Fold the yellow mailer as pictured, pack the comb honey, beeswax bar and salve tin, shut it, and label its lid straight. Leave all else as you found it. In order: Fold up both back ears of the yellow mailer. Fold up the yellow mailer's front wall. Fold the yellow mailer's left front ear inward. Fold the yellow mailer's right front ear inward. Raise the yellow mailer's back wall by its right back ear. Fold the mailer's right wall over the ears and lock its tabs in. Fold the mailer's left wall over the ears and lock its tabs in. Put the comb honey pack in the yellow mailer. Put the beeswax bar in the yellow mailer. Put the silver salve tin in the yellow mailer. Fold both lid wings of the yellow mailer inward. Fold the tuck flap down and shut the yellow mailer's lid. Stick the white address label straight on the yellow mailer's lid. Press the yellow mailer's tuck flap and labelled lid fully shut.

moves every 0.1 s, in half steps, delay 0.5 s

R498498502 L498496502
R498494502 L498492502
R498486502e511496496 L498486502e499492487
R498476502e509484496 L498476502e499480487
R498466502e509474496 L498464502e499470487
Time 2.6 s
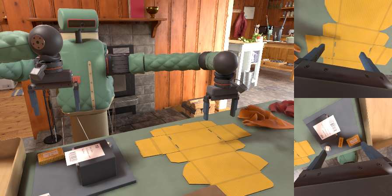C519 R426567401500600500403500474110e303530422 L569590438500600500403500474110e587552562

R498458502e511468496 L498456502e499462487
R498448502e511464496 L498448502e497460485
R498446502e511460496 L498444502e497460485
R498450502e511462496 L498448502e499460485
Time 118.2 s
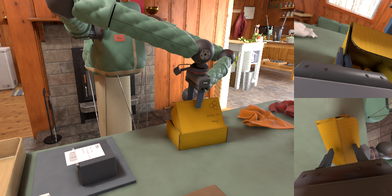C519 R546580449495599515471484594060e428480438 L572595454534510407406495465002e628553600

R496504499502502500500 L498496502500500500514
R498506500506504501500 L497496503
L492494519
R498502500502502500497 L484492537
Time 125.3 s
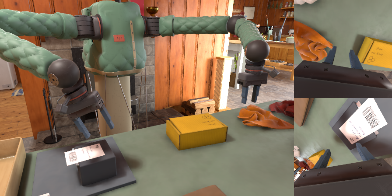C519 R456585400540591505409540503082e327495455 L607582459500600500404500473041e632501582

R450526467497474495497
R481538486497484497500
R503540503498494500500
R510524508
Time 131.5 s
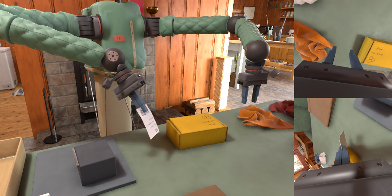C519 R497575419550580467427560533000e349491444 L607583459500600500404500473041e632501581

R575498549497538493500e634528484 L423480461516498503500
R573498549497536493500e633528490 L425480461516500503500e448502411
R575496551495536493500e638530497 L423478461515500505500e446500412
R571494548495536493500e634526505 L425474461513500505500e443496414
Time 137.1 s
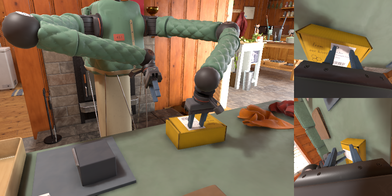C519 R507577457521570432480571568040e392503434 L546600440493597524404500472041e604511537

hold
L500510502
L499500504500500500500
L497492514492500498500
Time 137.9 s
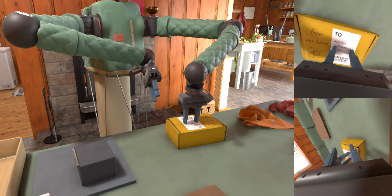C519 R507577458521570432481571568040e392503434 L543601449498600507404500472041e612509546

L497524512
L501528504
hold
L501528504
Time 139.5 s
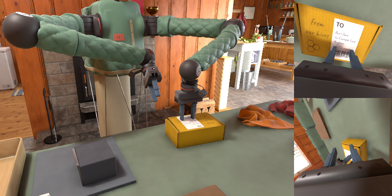C519 R507577458521570432481571568040e392504434 L541600457500600500404500472041e616507551

L508420508498500500503
L528408512e515460524
L551420519500500500504e524464538
L574446525e530478550
L588466528500500500505e531492554
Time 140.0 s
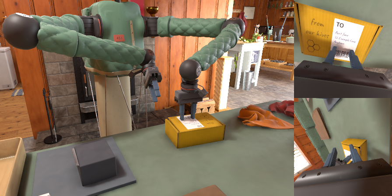C519 R507577458521571432480571568040e392504434 L541600457500600500404500472041e616506551

L596480529e532500560
R502496500 L596474529500500500505e528494557
L592476530
R500494502500500500500 L586472527
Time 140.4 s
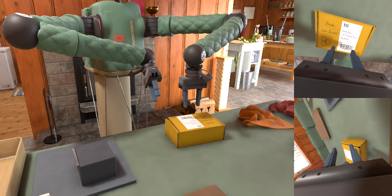C519 R507576458521570432480571568040e392504434 L547584459500600499404500472048e620498558

L567482523
L544486516
L521492509
L507496504502500500503
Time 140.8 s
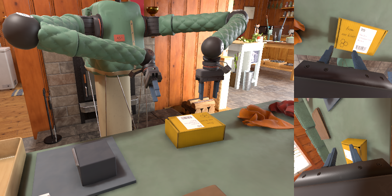C519 R508577458521571432480571568040e392504434 L566579464500600500404500472058e628495572

hold
L496498501500500498500
L496498501
hold
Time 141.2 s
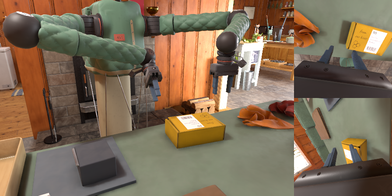C519 R508576458521571432480571568040e392504434 L581574469500600499404500472058e632494582

hold
L496502499498508502500e496504489
L495506495498518502500
L495510493496528501500
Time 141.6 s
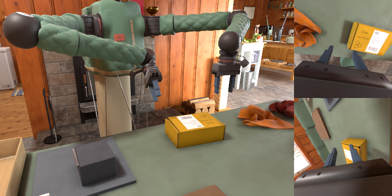C519 R508576458521571432480571568040e392504434 L582574469500600500404500472061e632494583

L494514490493534503497
L493516492493538503500
L493514492495536503500
L492514490495538503500e495520485
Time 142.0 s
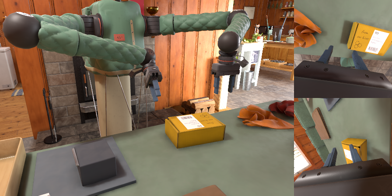C519 R508576458521571432480571568040e392504434 L582575469500600499403500474061e632493583

L492514490493536503500e496518489
L493514492493536503500e496516489
L493514492493536503500
L494512490493536503497
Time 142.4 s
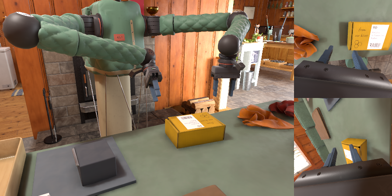C519 R508576458521571432480571568040e392504434 L581578467498600496400498497058e632496583

L493516492495536503500
L493514492495538503500
L492514492493538503500
L492514492493536503500e495520487
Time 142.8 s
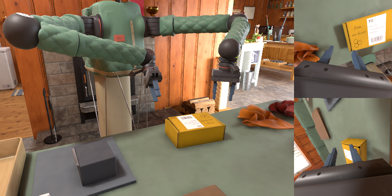C519 R508577458521571432480571568040e392504434 L580582465494600493403496524058e632499583

R500498502 L493514492493536503500e493520484
R512504509504500501500 L493514492495536503500e492518480
R531514515509500504500 L493516492495536503497
R558524525517500506500 L494514490493536503500
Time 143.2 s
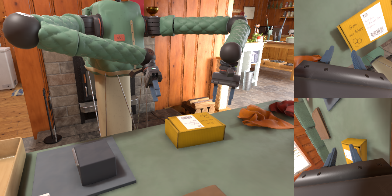C519 R508576458521571432480571568040e392504434 L579585463489599492413495549055e632502582

R579530534523500507496 L493514492493536503500
R587536542525500508500 L493514494493536503500
R589536540525500508494e592530508 L493514494493536503500
R586538537525500508500 L493518494495536503500
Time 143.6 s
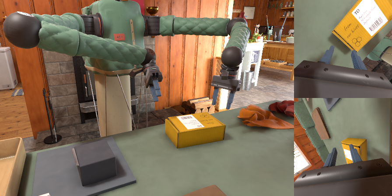C519 R509577459520571433480570568040e394504434 L578589461485598491430496571055e632505581

R579538532523500507497 L491524494495532503500e489524477
R560542515518500504500 L493532496496520501497
R536542496510500502500 L497532497498508500497
R516540485 L496528501500502500497
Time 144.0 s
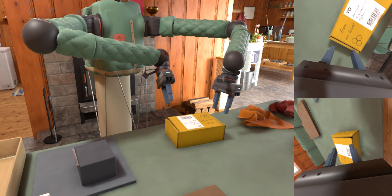C519 R524584464516581444477558578036e409509434 L577592459480598491451498587052e631509580

R505532485 L496516501
R500518490 L498506502
hold
R498498500
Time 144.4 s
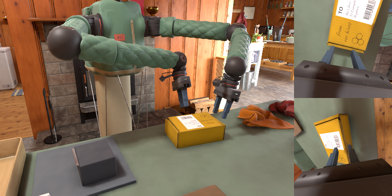C519 R541592470512590458475544586031e425515436 L576598458477597493471500596052e630513578

hold
hold
hold
hold
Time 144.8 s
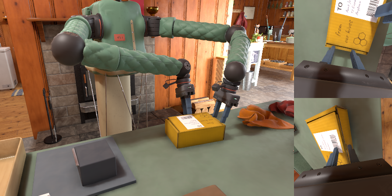C519 R544600467511591459474542587031e427519437 L576602458476597493472500596049e630515577

R496496499
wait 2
R498498502
hold
R498498500 L500502502
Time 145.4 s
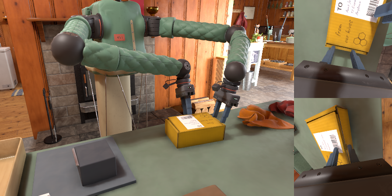C519 R544600467511591459474542587031e427519437 L576602458476597493472500596049e630515577

R499496496 L500504502
R500496492
R500496490500500498500
R500498492
R500498492
R499498494
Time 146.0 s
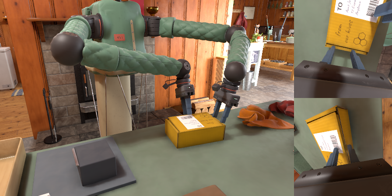C519 R543600467511591459474542587031e427519437 L576602458476597493472500596049e630515577

hold
hold
hold
R498494498
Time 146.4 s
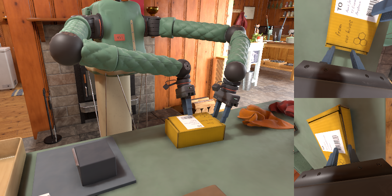C519 R544600465512591460475542587031e426519437 L576602458476597493472500596049e630515577

R500490498
R500486498
R498486498
R498486498
R498488498
R498490500
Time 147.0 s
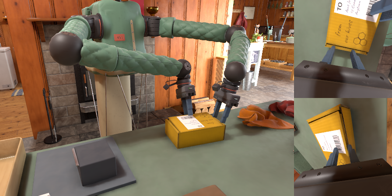C519 R544599464512591460475542587031e426519437 L576602458476597493472500596049e630515577

R498494500
hold
hold
R489494512
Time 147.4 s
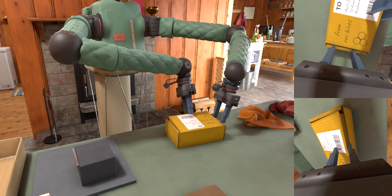C519 R544597464512591460475542587031e425518437 L576602458476597493472500596049e630515577

R475494521500500498500
R448494511501500494500
R421496495502500490500
R403496483505498489500e388502490 L500494502500498498500
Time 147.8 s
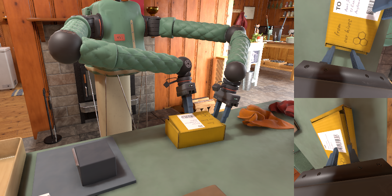C519 R544597464512591460475542587031e425518437 L576602458476597493472500596049e630515577

R401498482505498489500e383496493 L505484503498496498500
R404500481504498491500e382502499 L513482515492494492500
R411506478504498491500e386510506 L520488529482494488496
R440518466502500492500e416516508 L517498536475494484500
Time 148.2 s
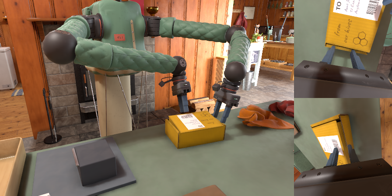C519 R537596466514591460476542587031e421518436 L576602458476597493472500596049e630515577

R471538455e454520506 L510510537473494484491
R500548455500500498500e493524505 L497520530473494484500
R515548458 L492526529473494484486
R519540478 L486526528475494484500
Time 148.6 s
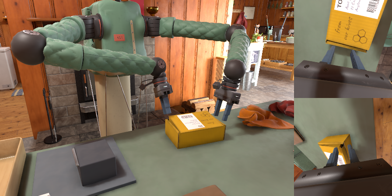C519 R518596462522590463477541588031e396517434 L578600459480597488469505595049e631514580

R517526498 L485520523477494485495
R509512504 L479520514486498491500
L479518504493500496500
R502498502 L484510499498500500500e494510480
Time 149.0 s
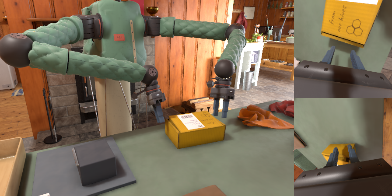C519 R512604453525590464479542588031e383520436 L579603466492595469467527590041e635513592

R503498503 L488502497e495500478
R505498503 L490496498e496500483
R505496503 L490496498
hold
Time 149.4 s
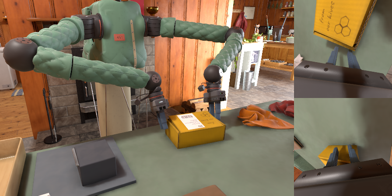C519 R516609451525590463479542588031e386524436 L576608470500590456467542585030e636518598

hold
hold
R502496502
R503496503502500500500 L492496500
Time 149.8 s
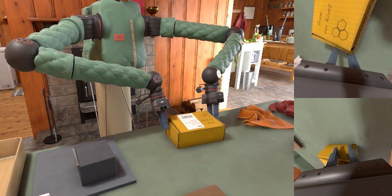C519 R517610452525590464479542588031e388524436 L575609469500590456467542585030e636518597

R504486499507500504500 L495490497507500506500
R507476497513500505500 L495484493514500509500
R508468493519500508500 L498478489518500512500
R510464492523500509500 L500476490521500515500
R510462490523502509500 L500476490521502515500
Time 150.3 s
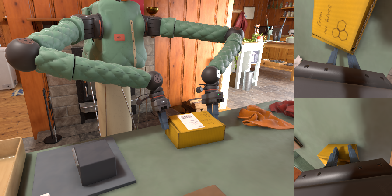C519 R517609452524590463479542588031e388524436 L574609469501590456467542585030e636518596

R510462490524502511500e526476495 L501474488521502515500
R512464490524502511500 L503476486521502515500
R512464490524502511500 L503476486523502515500
R512466490522502511500 L503478484523502515500e483498449
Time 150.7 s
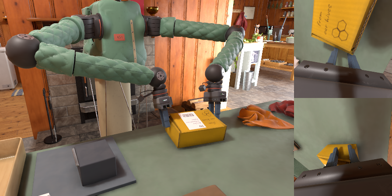C519 R518605450518594473476531592031e390521435 L575607468496594465465531588030e635516593

R513468488522502511500 L503480484521502515500e482502451
R515466487525502509500 L503480484521502515500e482506453
R515468489525504509500 L503480484521502515500e479512448
R515470489522504511500 L506480483521502515500e477512446
